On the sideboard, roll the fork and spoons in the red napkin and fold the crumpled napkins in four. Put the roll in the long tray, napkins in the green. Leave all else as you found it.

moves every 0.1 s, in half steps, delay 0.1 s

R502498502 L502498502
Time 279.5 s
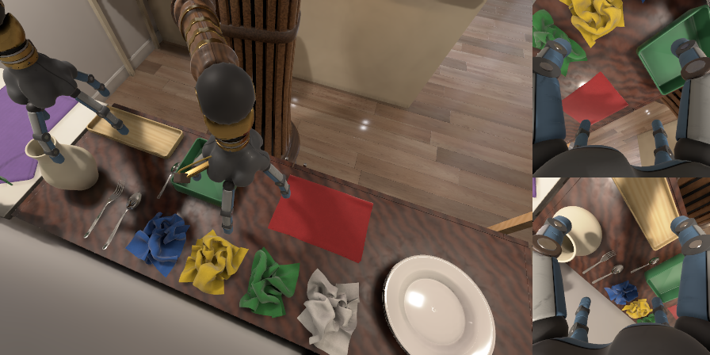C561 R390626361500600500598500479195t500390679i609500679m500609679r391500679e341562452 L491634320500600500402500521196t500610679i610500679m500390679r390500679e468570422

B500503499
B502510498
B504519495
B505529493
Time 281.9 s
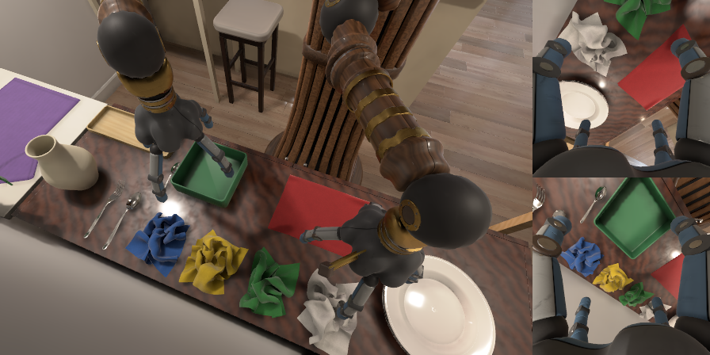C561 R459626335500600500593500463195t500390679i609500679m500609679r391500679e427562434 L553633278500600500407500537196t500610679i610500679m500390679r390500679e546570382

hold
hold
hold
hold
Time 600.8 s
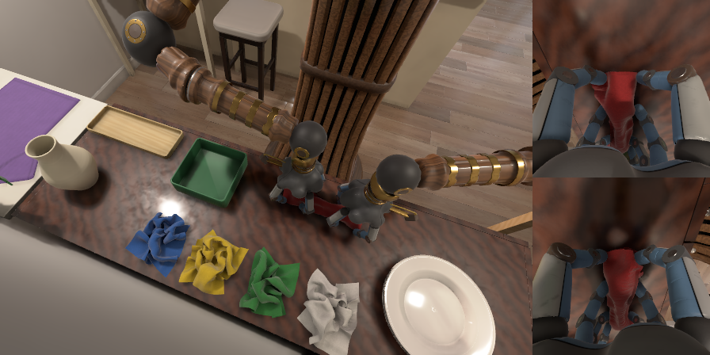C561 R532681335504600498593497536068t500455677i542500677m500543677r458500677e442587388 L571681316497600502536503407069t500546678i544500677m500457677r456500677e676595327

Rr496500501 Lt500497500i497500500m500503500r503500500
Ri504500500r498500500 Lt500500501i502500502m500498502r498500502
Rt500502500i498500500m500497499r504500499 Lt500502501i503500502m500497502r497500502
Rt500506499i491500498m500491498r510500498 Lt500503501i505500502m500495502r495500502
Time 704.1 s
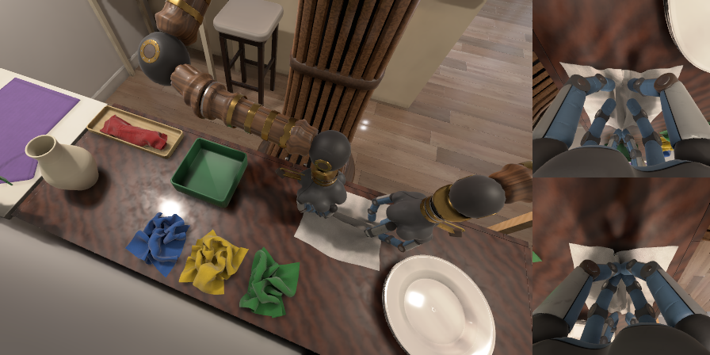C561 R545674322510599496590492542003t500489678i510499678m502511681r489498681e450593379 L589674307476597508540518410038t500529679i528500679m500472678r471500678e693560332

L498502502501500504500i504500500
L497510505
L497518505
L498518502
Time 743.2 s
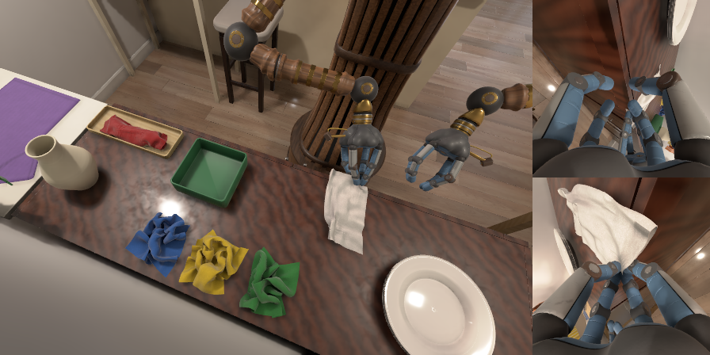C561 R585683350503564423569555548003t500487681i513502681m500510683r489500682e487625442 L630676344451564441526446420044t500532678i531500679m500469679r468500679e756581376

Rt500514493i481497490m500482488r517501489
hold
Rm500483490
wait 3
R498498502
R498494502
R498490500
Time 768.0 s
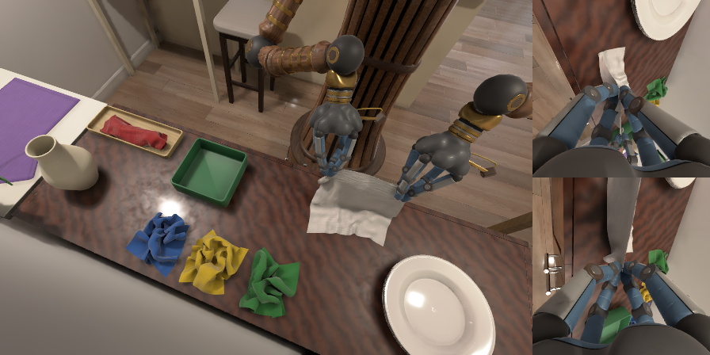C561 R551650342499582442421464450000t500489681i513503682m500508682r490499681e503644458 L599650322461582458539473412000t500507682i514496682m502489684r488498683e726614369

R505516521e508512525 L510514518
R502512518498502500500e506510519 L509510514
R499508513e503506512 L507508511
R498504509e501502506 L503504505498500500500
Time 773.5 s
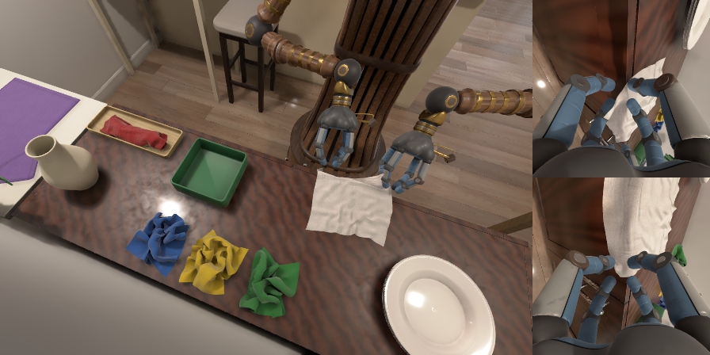C561 R562682368487567427419450469036t500472679i528500679m500528679r472500678e501648494 L611682345464568436545453424037t500528679i528500679m500472679r473500679e740628398

R507502513 L513506513
R504500509 L513506511
R501500506 L510504510
R501500504 L506502509
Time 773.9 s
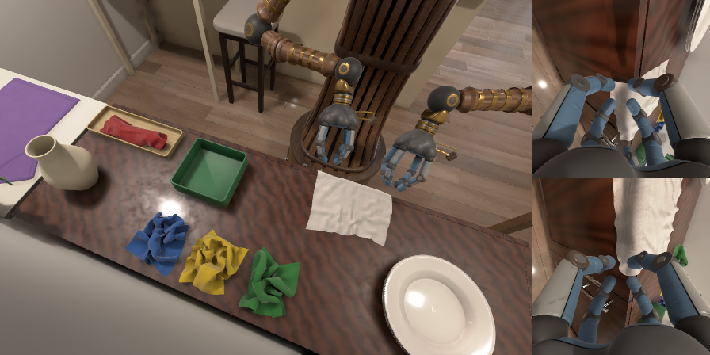C561 R564682370487567427419450469036t500472679i528500679m500528679r472500678e500648495 L615684348464568436545453424037t500528679i528500679m500472679r473500679e743627400

L503500505
L503500503
hold
hold
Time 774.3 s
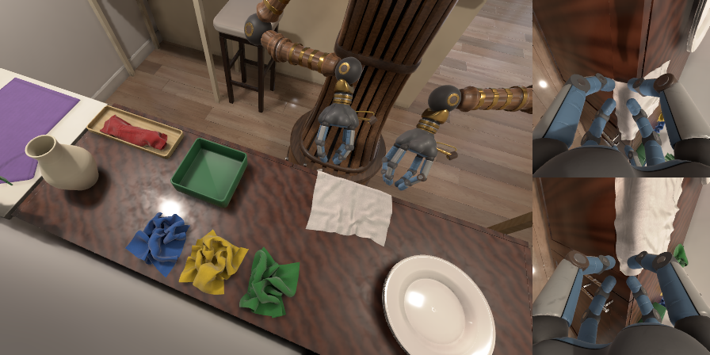C561 R564683371487567427419450469036t500472679i528500679m500528679r472500678e500648495 L616684349464568436545453424037t500528679i528500679m500472679r473500679e744626401

hold
hold
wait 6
R498496502500496502500 L500496500
R498492500503494505500 L500494500
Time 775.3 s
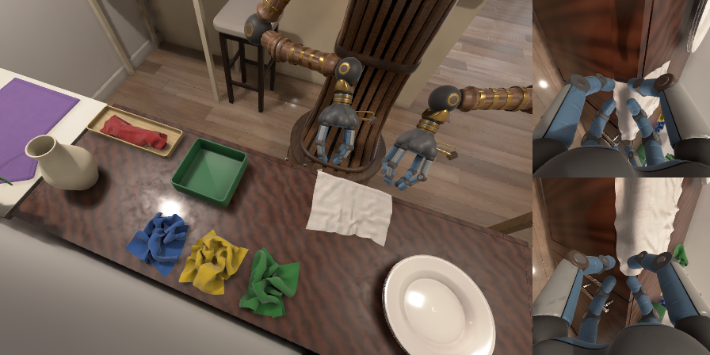C561 R564682371487567427419450468036t500472679i528500679m500528679r472500678e500648495 L616684349464568436545453424037t500528679i528500679m500472679r473500679e744626401

R500486500507488511500 L498490500502500502500
R500480498508482517500 L498484500504502501500
R497476497508478519500 L500480498504502499500
R497472497509476521500 L499476496506502499500
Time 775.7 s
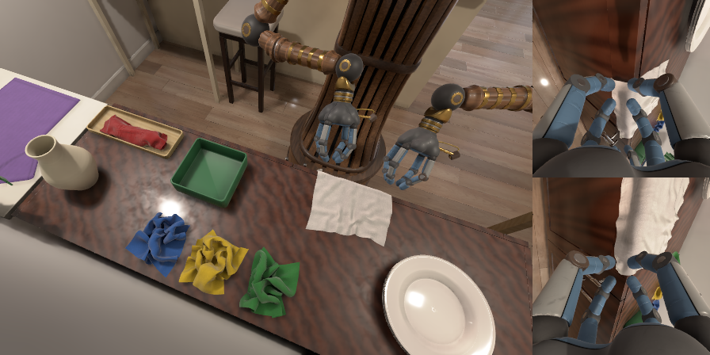C561 R564679370488570429429444457036t500472679i528500679m500528679r472500678e498646492 L616682348463569438545455423037t500528679i528500679m500472679r473500679e745625399

R497472497509474523500 L495470497508502500500e500490482
R497472497510474525500 L497466497508502500500e500488482
R497470497509474523500 L497464495508502498500e499484476
R497472495511474522500 L496464491508502498500
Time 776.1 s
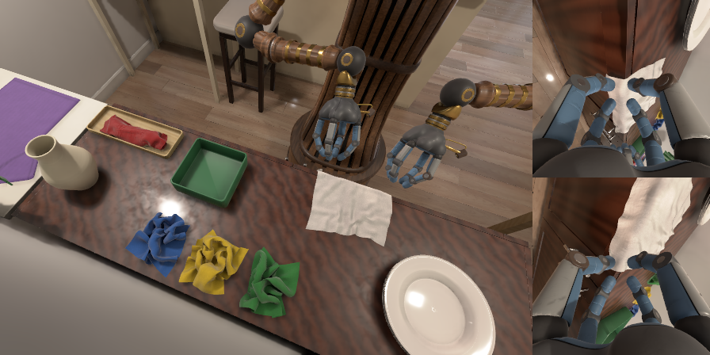C561 R563673369490573432450437440036t500472679i528500679m500528679r472500678e492642483 L615675347463573443543459420037t500528679i528500679m500472679r473500679e745622395

R493478489509472523500 L490474484510502498500
R492482483509472521500 L484484475510502498500
R488488474508470519500 L481492471508502498500
R484492467506468517500 L483498471508500498500
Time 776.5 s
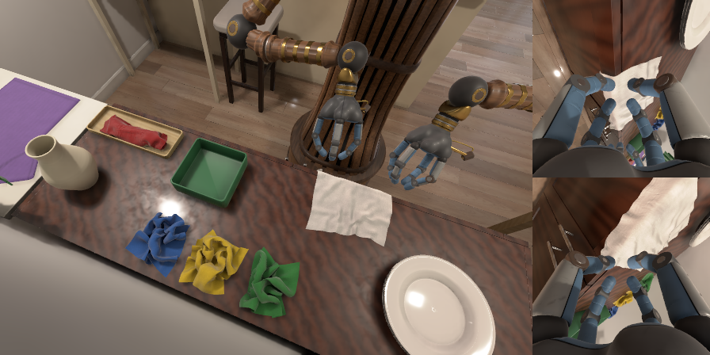C561 R562669366492576436475436427036t500472679i528500679m500528679r472500678e486636473 L613671342463578449541465416036t500528679i528500679m500472679r473500679e743618388

R484494465505468515500 L483498469508500498500
R484496465505470515500 L483500469506500499500e475498473
R484496465506470517500 L481500471506500499500e476500475
R484494465506468517500e464436451 L483500471506500499500e475496471
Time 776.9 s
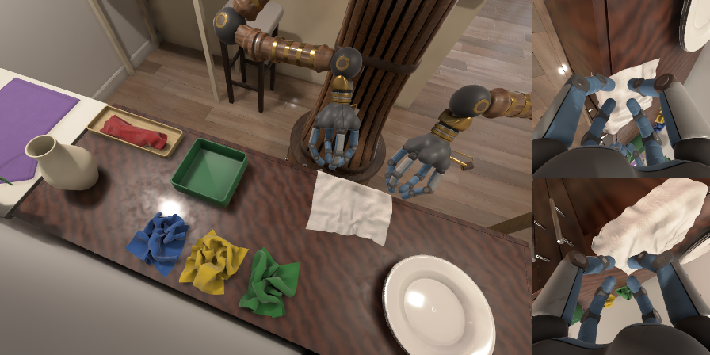C561 R558668357497579438502438421036t500472679i528500679m500528679r472500678e478625463 L609671335464581454541469414036t500528679i528500679m500472679r473500679e738617381

R483494463505468515500e467432452 L485498469506500499500e477492470
R483494463505468515500 L483498471508502498500e475492471
R484494465506468517500 L482500473508502498500e473492471
R484494465506468517500 L483500471506500499500
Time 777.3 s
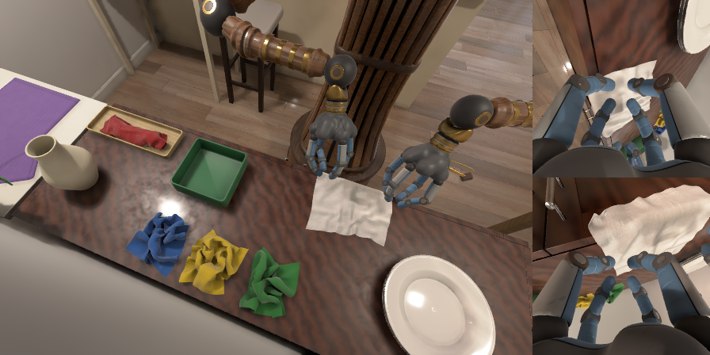C561 R555667349501581442530444422036t500472679i528500679m500528679r472500678e471611452 L605671328465584459540474412036t500528679i528500679m500472679r473500679e733616375

R484494465505470515500 L483498469506500499500
R486494464505470515500 L481498469508500498500
R485494462506468517500 L483500471508500498500
R483494463508468517500 L483500471505500497500
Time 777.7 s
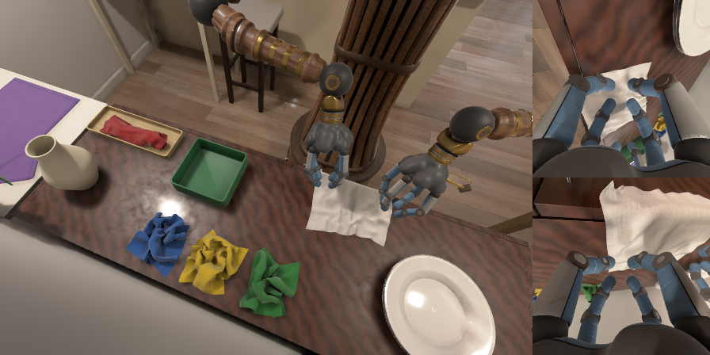C561 R552667341503584446551452429036t500472679i528500679m500528679r472500678e467596442 L601672322466587463540478411036t500528679i528500679m500472679r473500679e727613368

R483494463508468517500 L483498471505500497500
R484496465506468517500e504434454 L483498471506500499500
R486496464506470517500 L483500471506500499500
R486494464506470517500 L483500471506502499500
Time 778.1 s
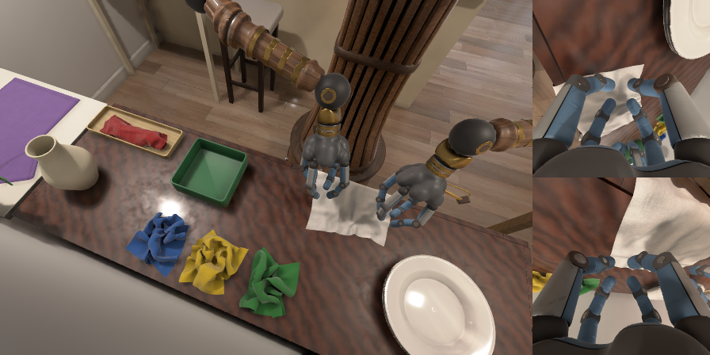C561 R548666333505587452574464442036t500472679i528500679m500528679r472500678e467582432 L597672315468589468539482410036t500528679i528500679m500472679r473500679e721610362

R486494464505468515500 L483498469508502498500
R488498466505468515500 L483498469508500498500
R491502469503468514500 L481500471506500499500
R494504475503468514500e518468469 L481500471506500499500
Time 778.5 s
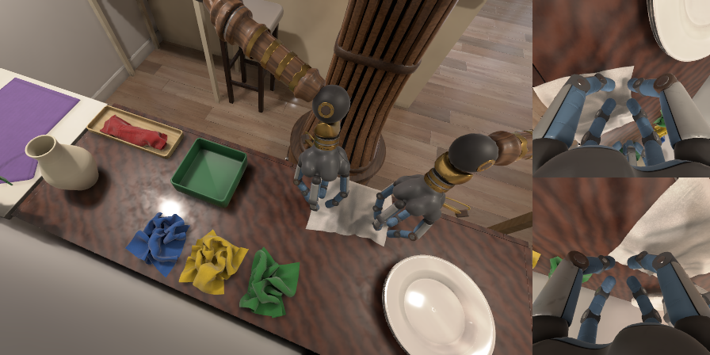C561 R545666323505590457591478464036t500472679i528500679m500528679r472500678e470570423 L593673307470592474538487408036t500528679i528500679m500472679r473500679e715607357

R495506477501466512500e520470469 L483498471506500499500
R498508474501466512500 L483498471506500499500
R496510474503466512500 L483502471508500498500
R499508476503466512500 L484504475508500498500
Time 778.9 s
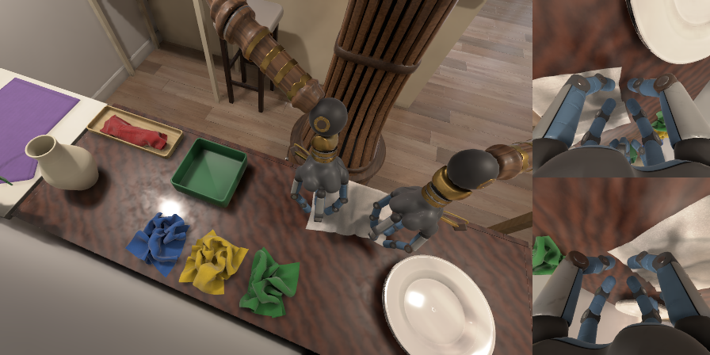C561 R545668317507592460599488489036t500472679i528500679m500528679r472500678e474564417 L589673300471593480538492408036t500528679i528500679m500472679r473500679e708605353

R499508476501466512500 L490508484
R499508476501466512500 L497510495
R499508476501466512500 L500510502
R499508476501466512500 L500512502
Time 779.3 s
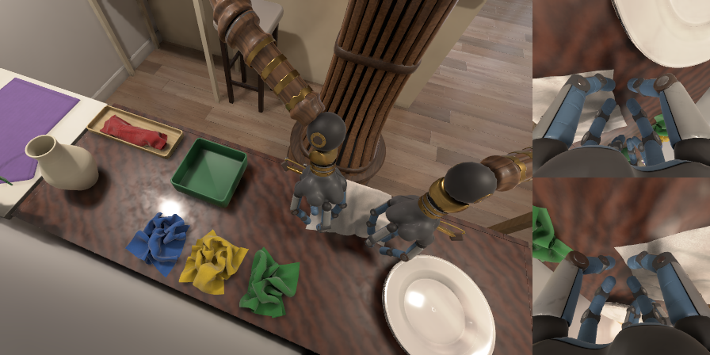C561 R544671311509593464599497516036t500472679i528500679m500528679r472500678e479561412 L587675297471594482538494408036t500528679i528500679m500472679r473500679e703604351

R497510476501468512500e527498474 L500512502
R498512480503470512500 L500510502
R499516486502480508500 L500506502
R501520494499492504500 L500504502
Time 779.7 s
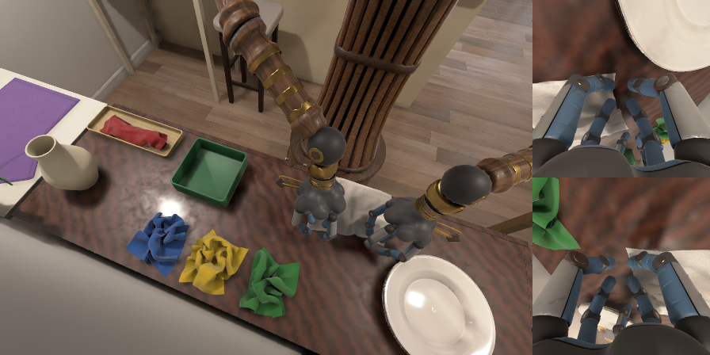C561 R544674306509594468592505539036t500472679i528500679m500528679r472500678e484560407 L587678297471594482538494408036t500528679i528500679m500472679r473500679e703606351

R498522500 L498502502
R498518502500500500500 L498500502
R500512502
R500506502 L500500502
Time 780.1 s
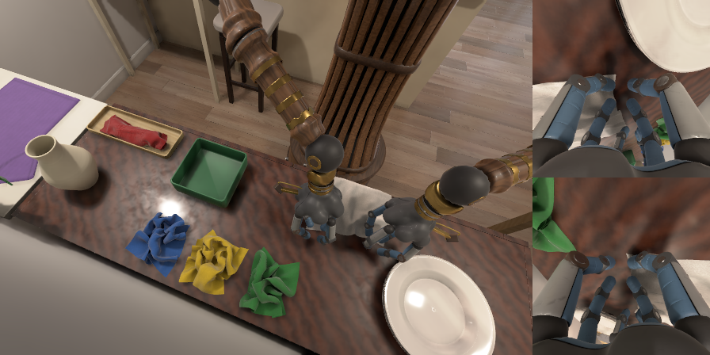C561 R543678305508594468591506541036t500472679i528500679m500528679r472500678e485563405 L587679297471594482538494408036t500528679i528500679m500472679r473500679e703606351

R500502502
R500502502 L500500502
Ri501500501 L500500500i501500501
R498500502 L497500497
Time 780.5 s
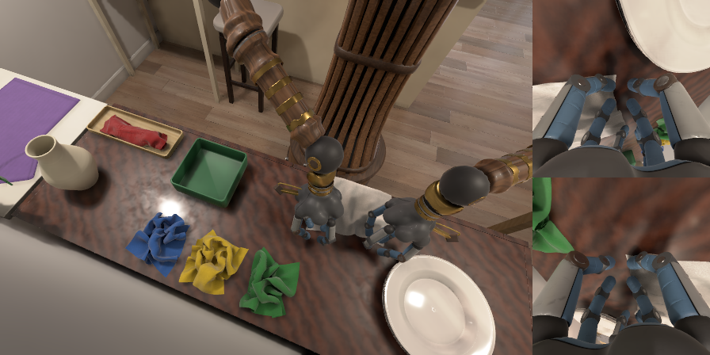C561 R544679305508594468591506541036t500472679i527500678m500528679r472500678e486564405 L587679297471594482538494408036t500528679i527500678m500472679r473500679e703606351

R496500501 L496500493i502500501
R494500499i503500502 L495500489
R491500498i503499502 L494500483
R489500496i504499502 L493498479i503501502
